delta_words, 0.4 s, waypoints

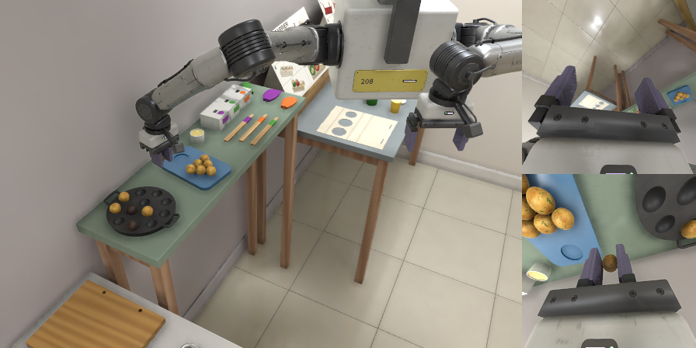R -280 787 1031, -3 100 1, -63 -1 -77, 24. L 363 563 794, 0 100 0, -100 0 -2, 94. Base. Camera 1793, 0 63 77, 100 0 0

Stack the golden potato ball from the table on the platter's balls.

R right 87 up 9 away 29 ccw 18 tipright 1 close 1 L right 0 B500500500
